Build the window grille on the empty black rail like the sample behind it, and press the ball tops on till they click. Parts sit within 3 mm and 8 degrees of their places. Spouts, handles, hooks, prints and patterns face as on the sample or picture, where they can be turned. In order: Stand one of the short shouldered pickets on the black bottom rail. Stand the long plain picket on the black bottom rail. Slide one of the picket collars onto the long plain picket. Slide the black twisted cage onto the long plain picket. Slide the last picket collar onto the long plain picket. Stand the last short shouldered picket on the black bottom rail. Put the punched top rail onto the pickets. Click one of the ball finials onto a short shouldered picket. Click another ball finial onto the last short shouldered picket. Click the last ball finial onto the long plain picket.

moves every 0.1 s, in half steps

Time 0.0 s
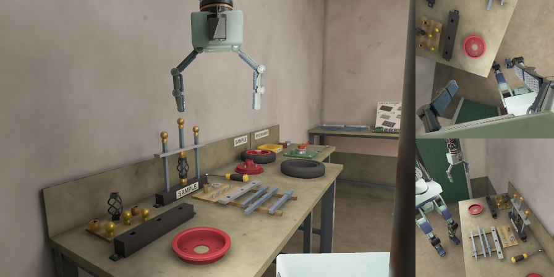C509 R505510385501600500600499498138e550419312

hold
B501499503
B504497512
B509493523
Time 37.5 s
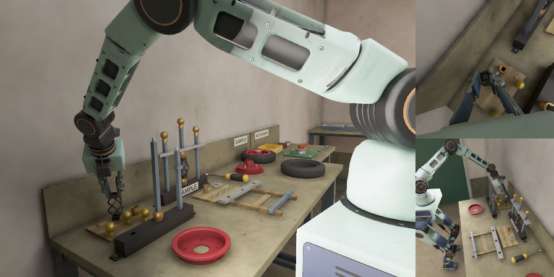C509 R428571441489582556598499521021e490465351

R500484500
R502464499498502501500
R509440495498508501500
R518424493500514500500
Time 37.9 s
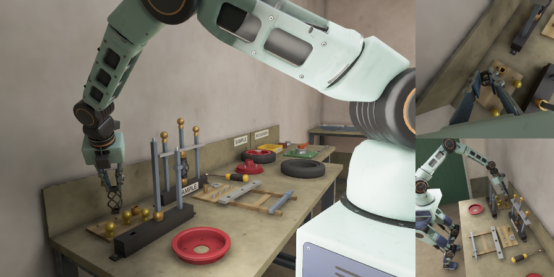C509 R428564441490582556598500518021e492461350

R527412485502522499500
R536406480502530499500
R540406479502532499500
R540406479500534500500
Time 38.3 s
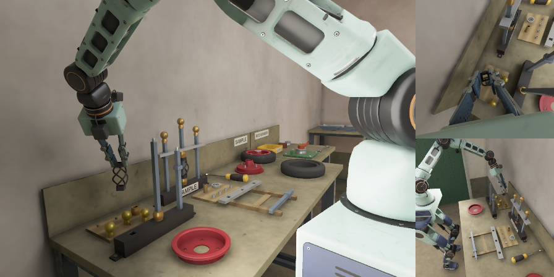C509 R435543437501582558600499499021e497453344

R540408479499534498500
R542408478500534497500
R544408478502534499500
R546408477502534499500
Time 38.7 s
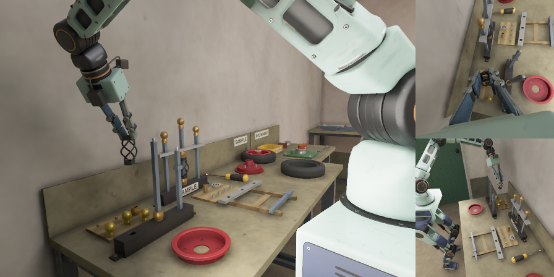C509 R444523433516581556597499474021e502448340

R549410474499536498500
R552418472499534498500
R555432472502532499500
R556450471502528499500
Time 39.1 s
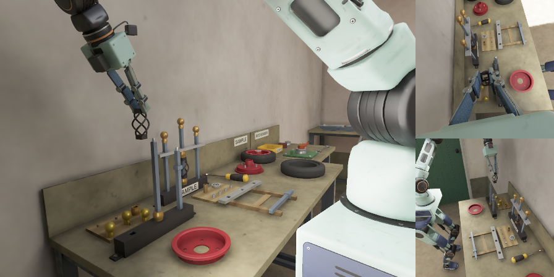C509 R456505427529581550587499451021e506443339

R542478478500520497500
R527502488500512497500
R512508495
R503502497500502500500
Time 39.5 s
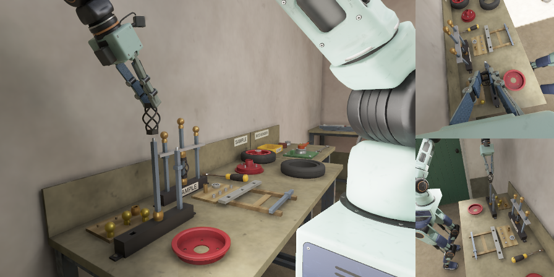C509 R462503423535581547582499442021e508441337

hold
hold
hold
R500504500
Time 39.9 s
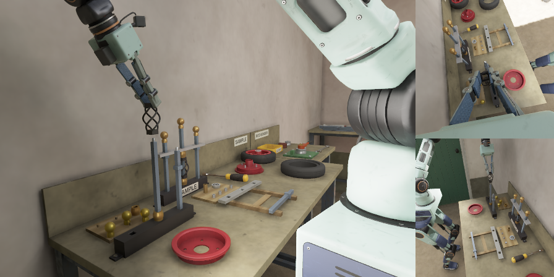C509 R462503423535581547581499442021e508441337

R500508500
R500512500
R500512500500500497500
R500510500
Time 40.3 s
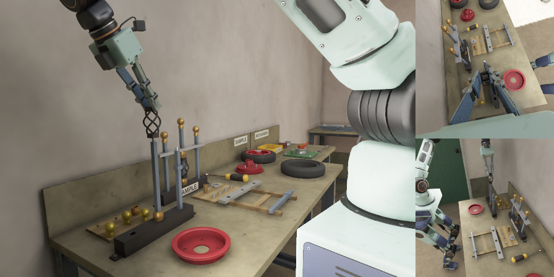C509 R462506423536581547581498442021e508442337

R499510498
R500510500
R500510500
R500510500
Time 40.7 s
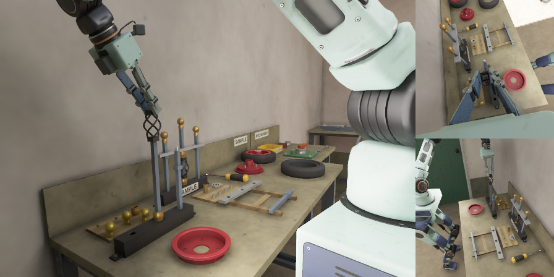C509 R462508423536581547581498442021e507443337

R500510500
R500512500
R500510500
R500506497
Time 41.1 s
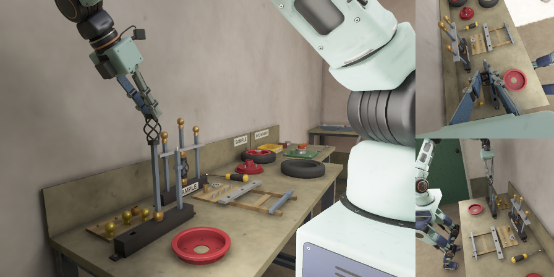C509 R462510423536581547581498442021e507443336

hold
R500498500
hold
hold
hold
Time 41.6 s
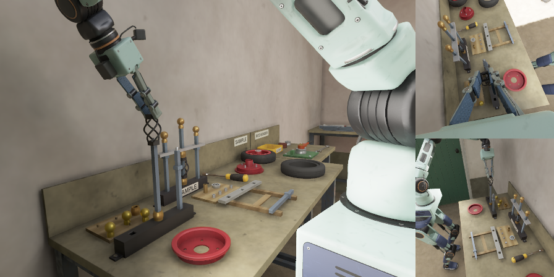C509 R462510423536581547581498442021e507443336

R500518500
R500536500
R500548500
R500550500
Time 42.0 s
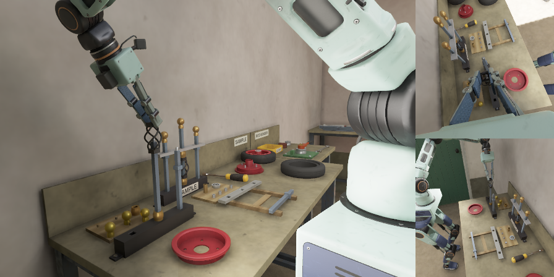C509 R462517423536581547581498442021e505444336

R500542500
R500532500
R502522499
R500522500
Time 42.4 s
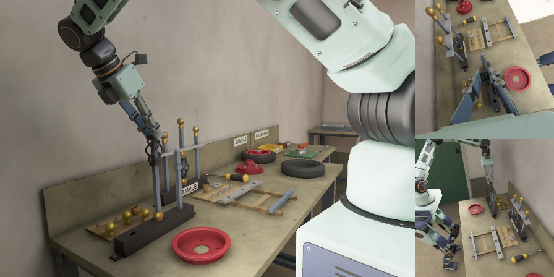C509 R463525423536581547581498442021e503446335

R499532498
R499544498
R500560500
R501574502
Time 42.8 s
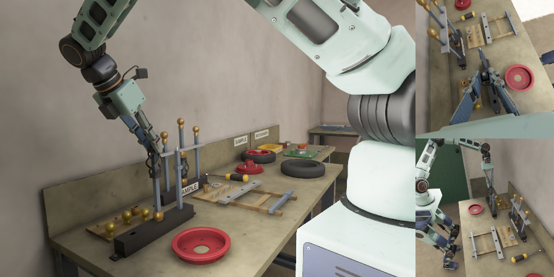C509 R462535423536581547581498442021e500450335

R501580502
R502578499
R502566499
R499550498
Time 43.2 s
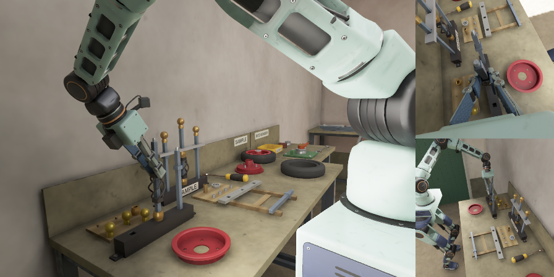C509 R463552423536581547581498442021e495456335

R499534498
R500520500
hold
R500500500
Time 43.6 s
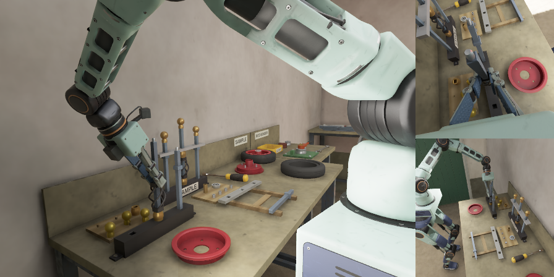C509 R463557423536581547581498442021e494459335

hold
hold
R500502500500500500519
hold
hold
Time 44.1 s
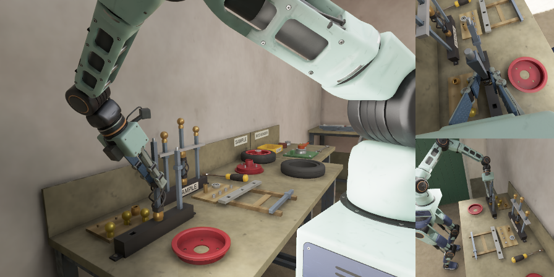C509 R463557423536581547581498442032e494459335

hold
hold
hold
R496490495
